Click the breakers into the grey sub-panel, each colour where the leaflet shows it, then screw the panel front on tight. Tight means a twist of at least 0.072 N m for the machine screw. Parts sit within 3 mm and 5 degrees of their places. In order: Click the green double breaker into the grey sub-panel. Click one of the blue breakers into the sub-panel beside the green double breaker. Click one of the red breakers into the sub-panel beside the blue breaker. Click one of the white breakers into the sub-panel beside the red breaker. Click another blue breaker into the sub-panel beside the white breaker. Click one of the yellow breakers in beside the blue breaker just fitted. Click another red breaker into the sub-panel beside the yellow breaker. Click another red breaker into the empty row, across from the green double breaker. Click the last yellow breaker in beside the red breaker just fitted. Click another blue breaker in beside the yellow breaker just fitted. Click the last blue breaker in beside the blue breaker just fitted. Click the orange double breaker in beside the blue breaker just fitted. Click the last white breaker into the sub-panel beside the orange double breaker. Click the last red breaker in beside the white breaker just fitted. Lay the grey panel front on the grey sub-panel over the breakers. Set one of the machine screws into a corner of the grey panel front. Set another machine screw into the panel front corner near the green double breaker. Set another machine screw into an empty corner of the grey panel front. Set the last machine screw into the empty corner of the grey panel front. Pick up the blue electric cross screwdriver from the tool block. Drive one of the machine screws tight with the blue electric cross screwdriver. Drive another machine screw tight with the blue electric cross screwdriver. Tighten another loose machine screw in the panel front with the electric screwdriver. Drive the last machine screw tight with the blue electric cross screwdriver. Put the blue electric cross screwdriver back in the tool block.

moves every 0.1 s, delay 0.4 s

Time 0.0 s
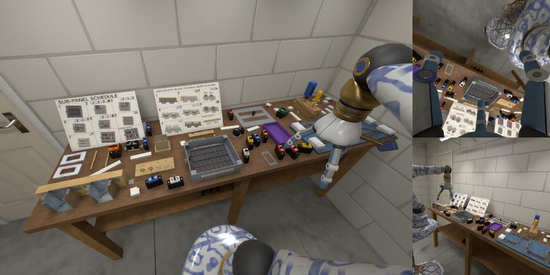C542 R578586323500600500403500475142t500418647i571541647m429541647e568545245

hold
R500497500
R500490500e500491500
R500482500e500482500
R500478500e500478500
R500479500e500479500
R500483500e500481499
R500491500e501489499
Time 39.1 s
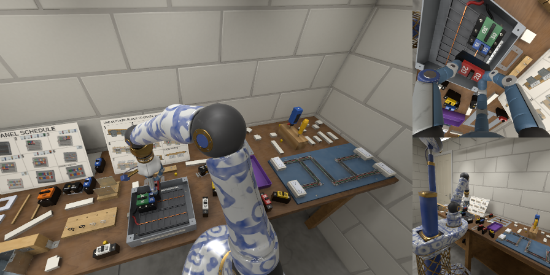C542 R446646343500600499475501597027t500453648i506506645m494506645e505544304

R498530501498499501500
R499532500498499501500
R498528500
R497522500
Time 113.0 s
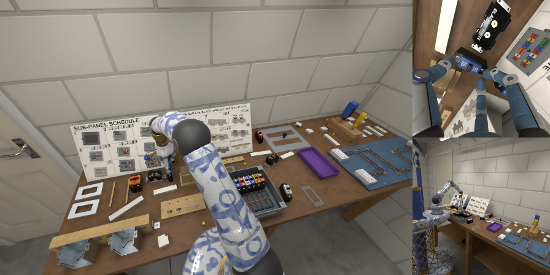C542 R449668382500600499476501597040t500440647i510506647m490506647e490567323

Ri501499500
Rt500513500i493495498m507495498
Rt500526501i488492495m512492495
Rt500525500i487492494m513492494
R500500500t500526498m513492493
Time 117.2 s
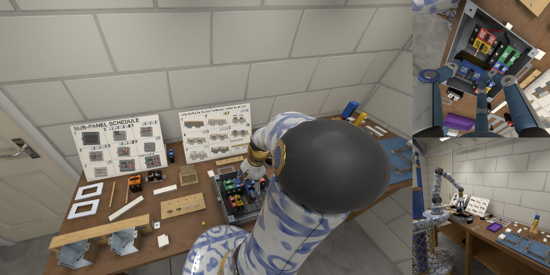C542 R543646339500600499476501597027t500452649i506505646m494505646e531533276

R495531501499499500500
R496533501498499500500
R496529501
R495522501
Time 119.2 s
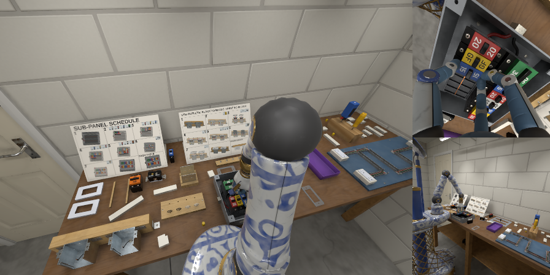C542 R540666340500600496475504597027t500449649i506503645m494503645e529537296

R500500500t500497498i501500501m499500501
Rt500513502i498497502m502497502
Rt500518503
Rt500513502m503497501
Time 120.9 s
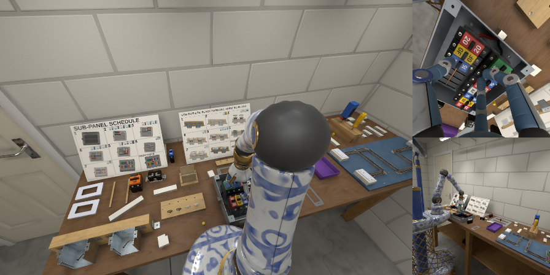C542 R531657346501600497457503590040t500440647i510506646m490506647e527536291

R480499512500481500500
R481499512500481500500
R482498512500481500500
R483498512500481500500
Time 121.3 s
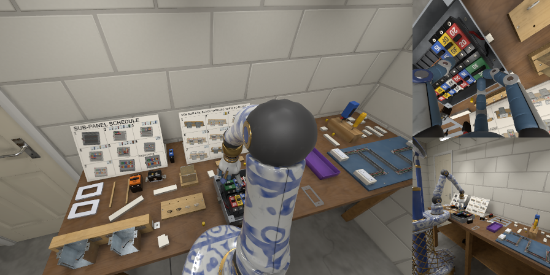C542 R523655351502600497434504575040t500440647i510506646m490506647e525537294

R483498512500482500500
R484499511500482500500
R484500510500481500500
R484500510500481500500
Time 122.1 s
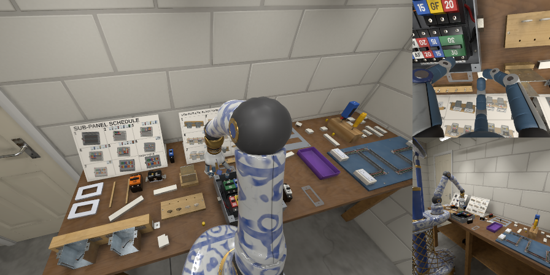C542 R508655361504600498404505527040t500440647i510506646m490506647e521540302

R484499510500481500500
R484499510500481500500
R484499511500481499500
R484498512500482499500
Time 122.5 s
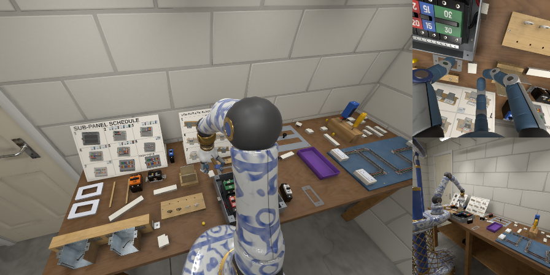C542 R501654366505600499400505500040t500440647i510506646m490506647e519542306

R484498511499482500500
R485498510499481500500
R485499510499481499500
R484499510500482499500
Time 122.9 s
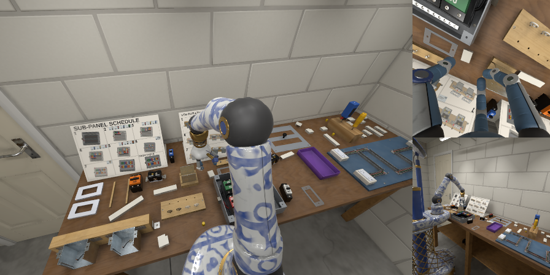C542 R494654371507600500404506472040t500440647i510506646m490506647e517545310

R484500510500482500500
R485499511499481500500
R484499511499481499500
R484499511499482499500
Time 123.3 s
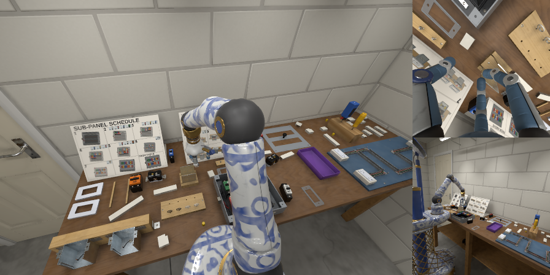C542 R487653375508600500416507446040t500440647i510506646m490506647e516548314

R483499510499482500500
R483499511499481500500
R482499511499481499500
R482499511499481499500
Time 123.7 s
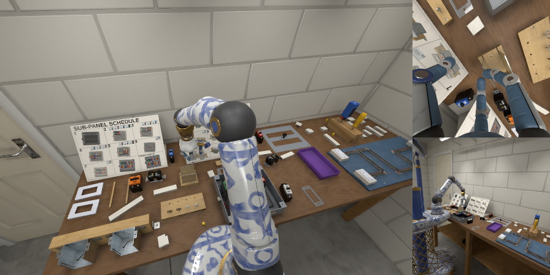C542 R481653380509600501434506425040t500440647i510506646m490506647e514552319

R482499511499482499500
R483499513499482499500
R481499513499481500500
R480499513499481500500
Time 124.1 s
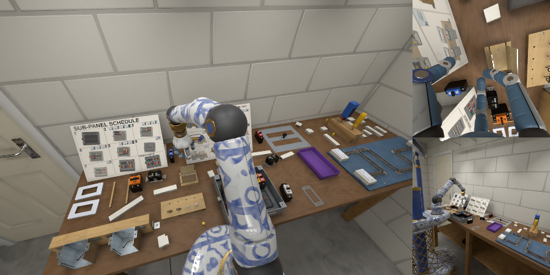C542 R473652385509600501458505409040t500440647i510506646m490506647e511557324

R479500513499482499500
R478502514499482499500
R477505515499482499500
R477509516499482499500
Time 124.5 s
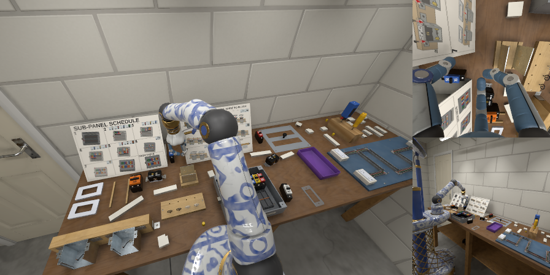C542 R465652391510599501485503401040t500440647i510506646m490506647e506564329

R478513515499483499500
R483518511500489500500
R489519507
R495512503
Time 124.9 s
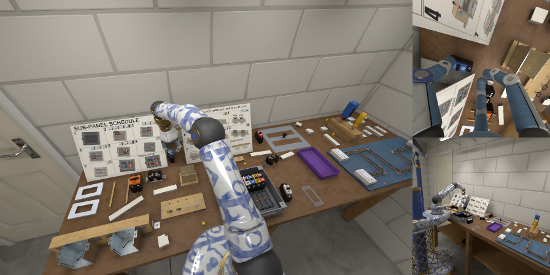C542 R455654397512599502512500401040t500440647i510506646m490506647e499576335

hold
hold
hold
hold
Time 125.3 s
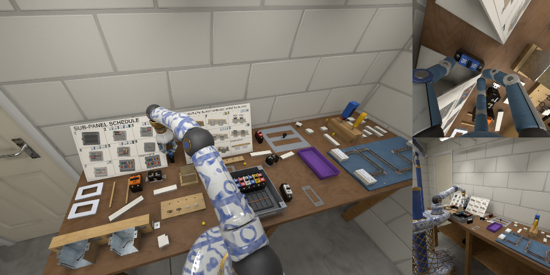C542 R450661400512599502522500402040t500440647i510506646m490506647e494585337

R500508501
R501516502500499499500
R500518502
R499515501500500500500
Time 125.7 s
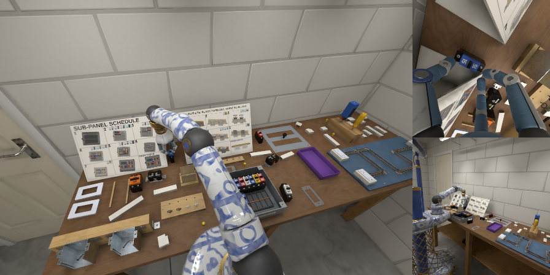C542 R450661400512599503522500402040t500440647i510506646m490506647e494585337

R500512500
R501509500
hold
hold
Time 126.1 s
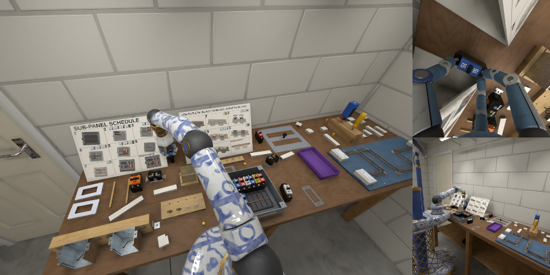C542 R450668401512599503522500402040t500440647i510506646m490506647e493589338

R500502500m498501501
Rm498502502
Rt500513500i494496498m498501502
Rt500526501m498501502
Rt500525500m508495497
Rt500525498i496497498m512491494
Rt500529495i495492496m512489493
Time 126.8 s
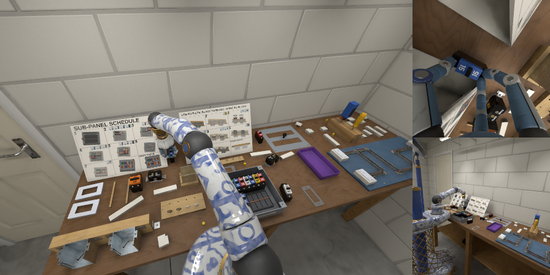C542 R450670401512599503522500402038t500440647i510506646m491505646e493589339

Rt500532492i492487493m512485491
R501502499i489483490m511481489
Ri489480488m510478488
Ri490478488
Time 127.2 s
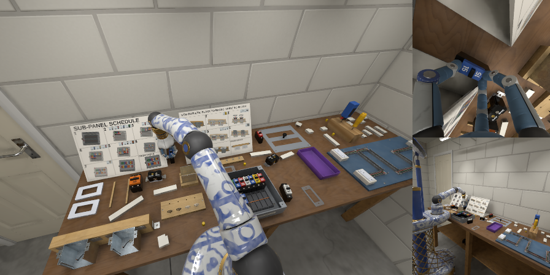C542 R450669401512599503522501402029t500453648i507507646m494508647e493589338

hold
hold
hold
R501491500
R502479499
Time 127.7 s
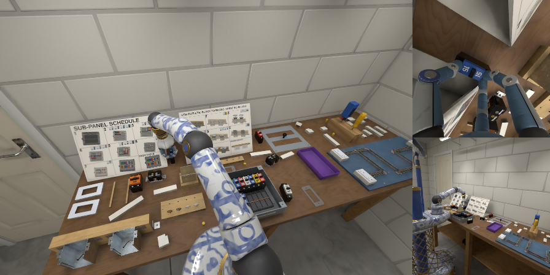C542 R450670401512599504522501402028t500453648i507506646m494507646e493589338

R506464497500503500500
R510457494500507501500
R513458491501512501500
R516466490501516501500
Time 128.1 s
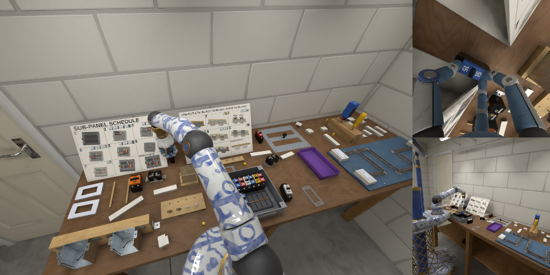C542 R450664401512599503522500402027t500453648i507506646m494507646e494587338

R519473489501519502500
R521479488501519502500
R522483487501519502500
R521487486500519502500
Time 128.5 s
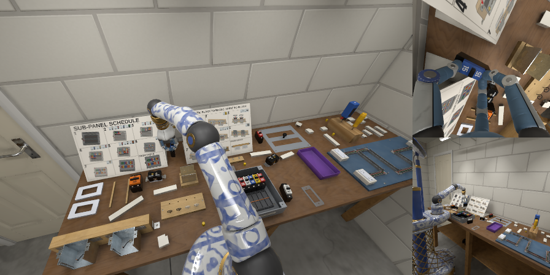C542 R455649398511599503506502400027t500453648i507506646m494507646e499574334

R522490487500519501500
R523493487500519501500
R521495487501519502500
R521496487501519502500
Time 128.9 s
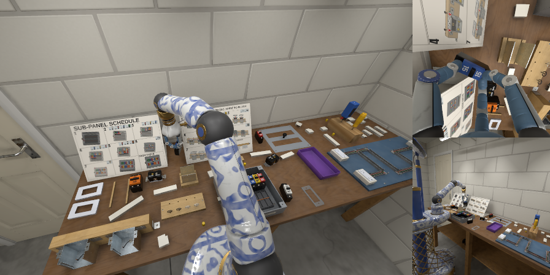C542 R464642392508600502477504403027t500453648i507506646m494507646e507562328

R521498487500519501500
R521499488500519501500
R520501488500519501500
R520501488500519501500
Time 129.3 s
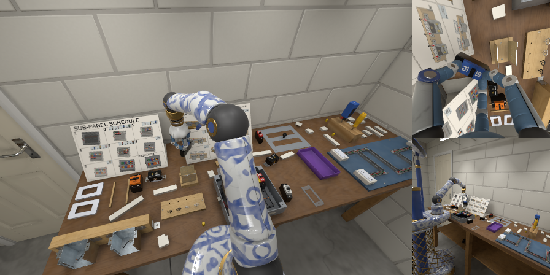C542 R474640387506600502451504413027t500453648i507506646m494507646e513553321

R520501488500519501500
R519501488499519502500
R519501489499519502500
R519501489500518501500
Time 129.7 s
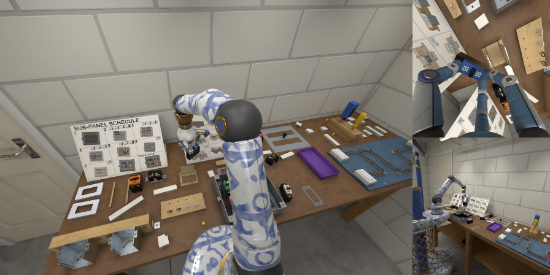C542 R482640381504600501428503431027t500453648i507506646m494506646e517548315

R519501488500518501500
R519501488499519501500
R519501489499519501500
R518501489499519501500
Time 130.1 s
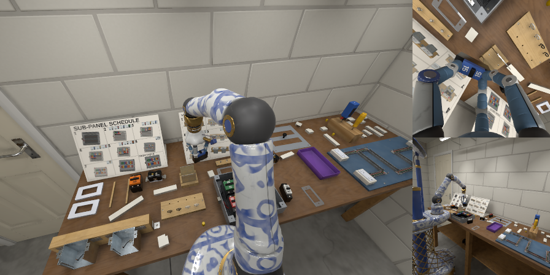C542 R490641376501600500411501454027t500453648i507506646m494507646e521544309

R518500489499519501500
R519500489499519501500
R519501489499519501500
R519502489499518501500
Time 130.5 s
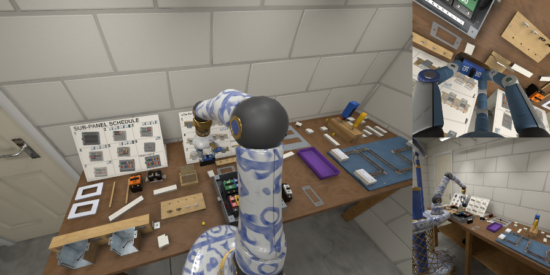C542 R498642371499600499402499481027t500453648i507506646m494506646e523541304

R519502489499519501500
R520501488498519500500
R520501488498519500500
R521501489499519501500
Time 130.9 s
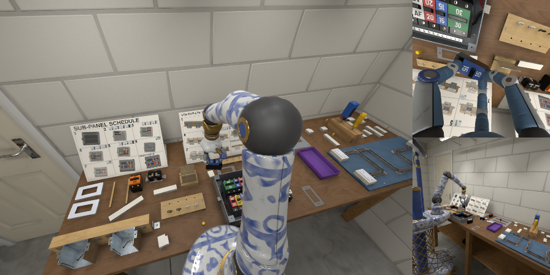C542 R506642366497600498400497509027t500453648i507506646m494506646e525538299

R521501488499519501500
R520501487498518501500
R520502487498518500500
R521502488498519500500
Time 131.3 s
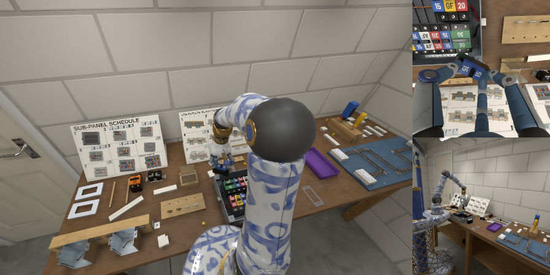C542 R515643361495600498407496537027t500453648i507506646m494506646e527537294

R521502487498519501500
R522502486498519501500
R523502486497519500500
R525501485497519500500
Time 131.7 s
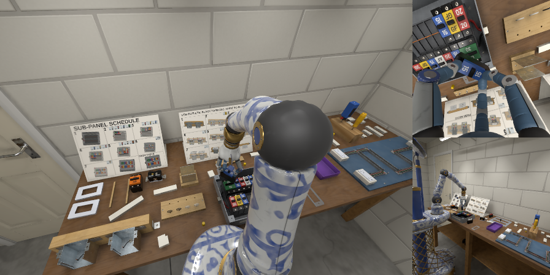C542 R524644356493600497421496561027t500453648i507506646m494506646e529535290

R526501485498518500500
R526502485498518500500
R527502485497518501500
R528502485497518501500
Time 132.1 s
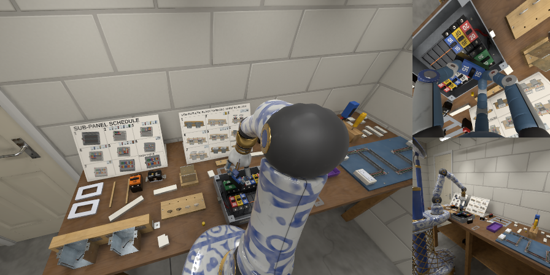C542 R533645349491600496442498581027t500453648i506506646m494506646e531534286

R524502486498514500500
R518501489498510499500
R510500495
R503500499
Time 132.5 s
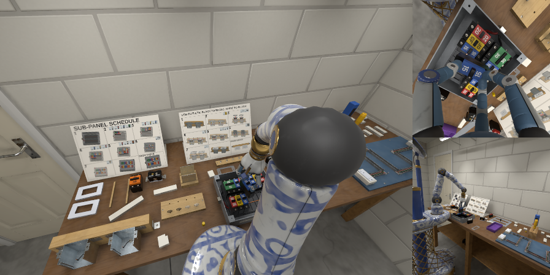C542 R545646343488599496466500594027t500453648i506506646m494506646e533534284

R500500500500500500500
hold
hold
R499510499500500501500
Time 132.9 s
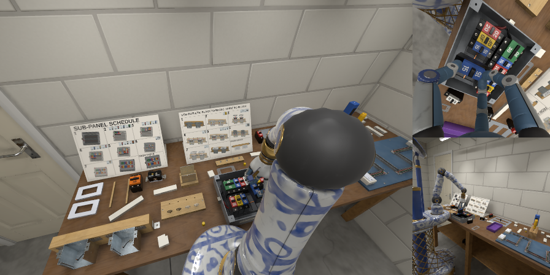C542 R550646340488599496475501597027t500453648i506506646m494506646e534534283

R497521499499501503500
R496528499499501504500
R496530499500501503500
R496526500500501502500
R495520500500500501500
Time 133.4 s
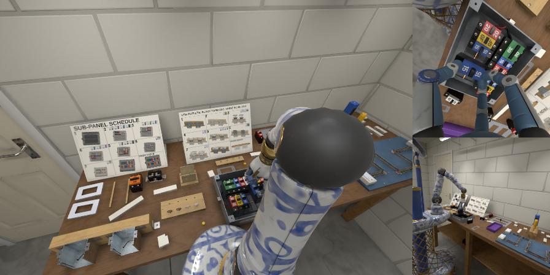C542 R549649340487599496475501597027t500453648i506506646m494506646e535535287

R497514501
R499509500
R500508500
R500507500
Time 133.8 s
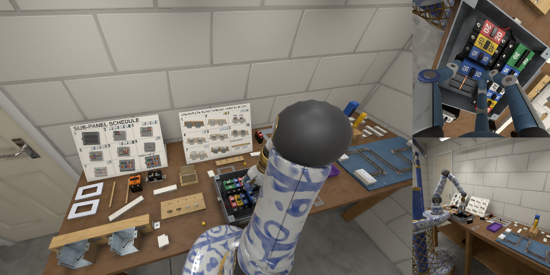C542 R547661340483598495476501597027t500453648i506506646m494506646e537538296

R500504499
hold
R499499501
R498497503
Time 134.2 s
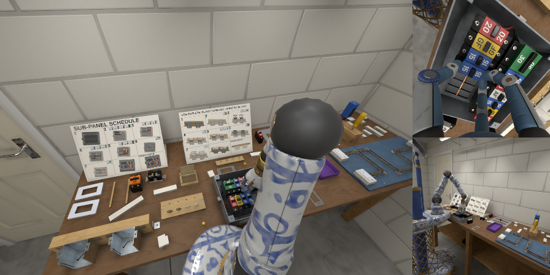C542 R547666340483598495476501597027t500453648i506506646m494506646e538539299

R499496503
hold
hold
Rt500482499i506504500m494504500
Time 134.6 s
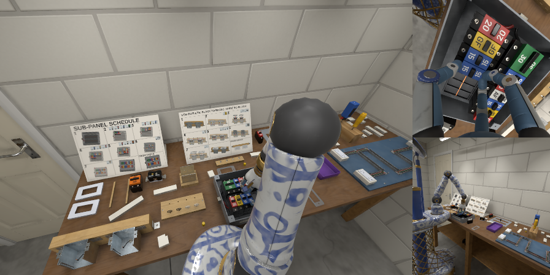C542 R547666341483598495476501597027t500452648i506506646m494506646e538539299

Rt500470495i508505499m492505499
R499497501
Ri504503501m495503500
Rt500506501i499499502m501499501
Rt500514503i497497502m503497502
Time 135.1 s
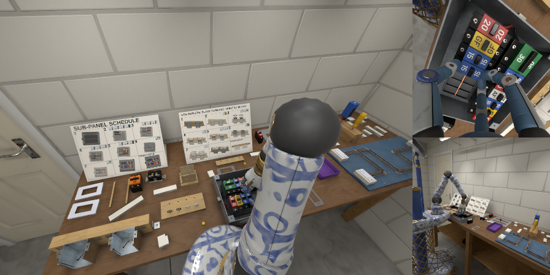C542 R546665341483598495476500597047t500432647i510507644m489507645e538539299

Rt500515502m503497501
Rt500509501
hold
Rt500502500m501499500
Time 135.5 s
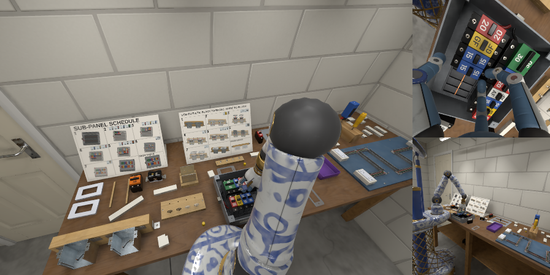C542 R546665341483598495476501597050t500430646i512508646m487508646e538539299

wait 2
R494489500
R485479500
R468479499500500499500
R453486498500500499500
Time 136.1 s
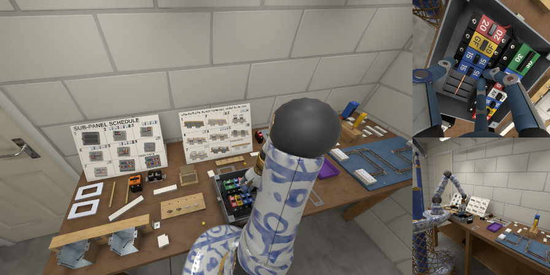C542 R546665341483598495476501597040t500440646i510506647m490506647e538539299

R446493499501500499500
R443497499501500499500
R443500499500499499500
R444502499500499499500
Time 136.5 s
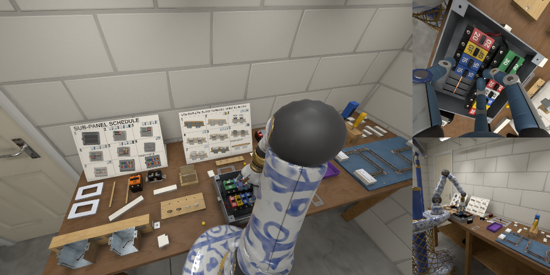C542 R537658341484599495476501597040t500440646i510506647m490506647e532535290

R443502501501500499500
R442501502501500499500
R441501505500499499500
R441502508500499499500
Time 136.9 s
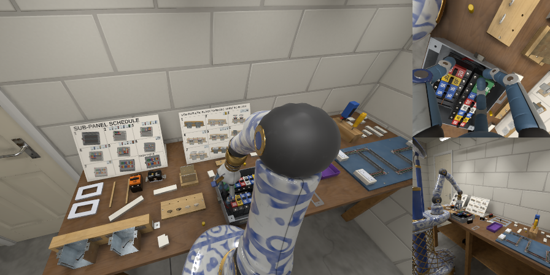C542 R513657341487599496475501597040t500440646i510506647m490506647e526535288

R442502510501500499500
R444502511501500499500
R446503513501499498500
R447504515501499498500
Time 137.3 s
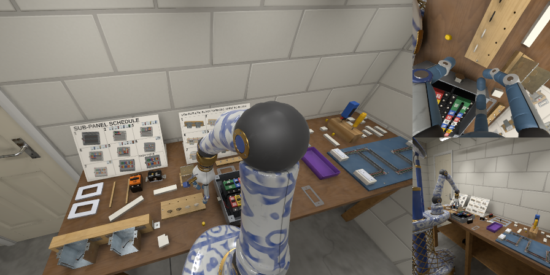C542 R488657342490599496475501597040t500440646i510506647m490506647e518537294

R447504516501500499500
R447503518501500499500
R446503520502499499500
R445503520502499499500
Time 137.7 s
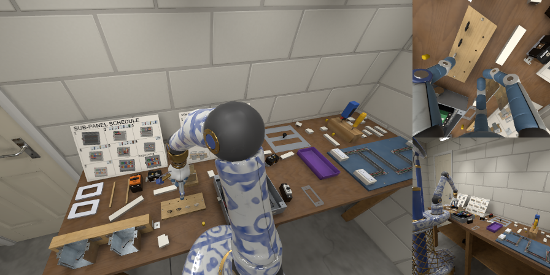C542 R465659347494600497474501597040t500440646i510506647m490506647e506543302

R446502520501500499500
R446502520501500499500
R448504521501500499500
R450504520
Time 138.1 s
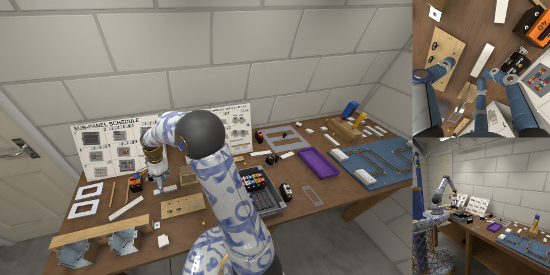C542 R442660354497600498473501596040t500440646i510506647m490506647e491554309

R459503517501499500500
R471503513
R485502507
hold
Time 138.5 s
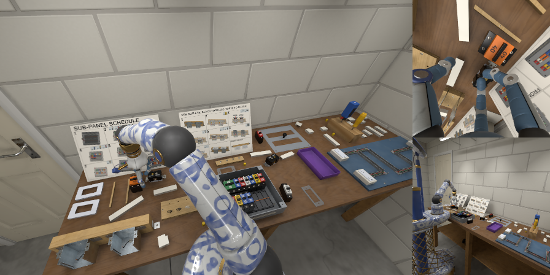C542 R419661363500600499474501596040t500440646i510506647m490506647e477572316

R500499501
hold
hold
R502508499500501500500
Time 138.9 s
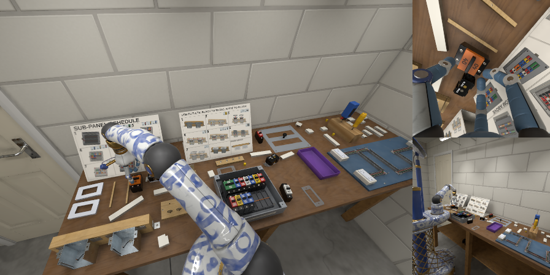C542 R408662367500600499473501596040t500440646i510506647m490506647e471582318

R503515499
R502517500501501500500
R502515500
R501512499500500500500
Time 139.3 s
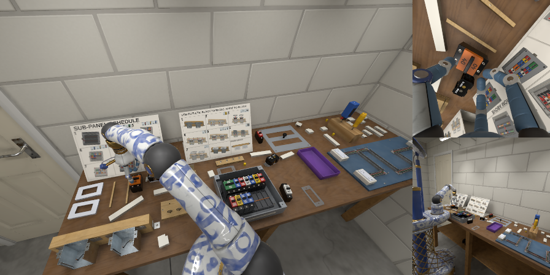C542 R408662367499600500473500596040t500440646i510506647m490506647e471582318

R501508499
R500504499
hold
R500502500
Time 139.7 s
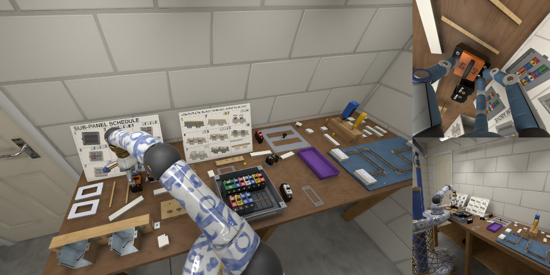C542 R409669367500600500474500597040t500440646i510506647m490506647e471583318

hold
Rt500515500i493496497m507496497
Rt500525501i487493495m513494495
Rt500524501i487493495m514493494
Rt500524499i491494496m514493493
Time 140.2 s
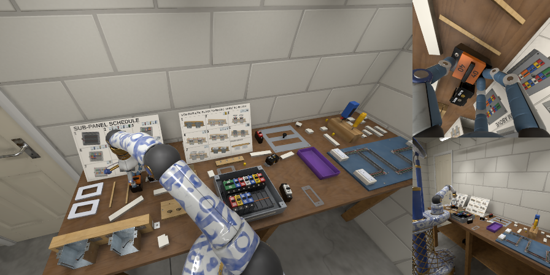C542 R409670367500600500474500597039t500440646i510506646m490505646e470583318

Rt500528496i489492492m515490490
R500503501i488489490m515488488
Ri489487490m514486488
Rt500525496i488484489m513483488
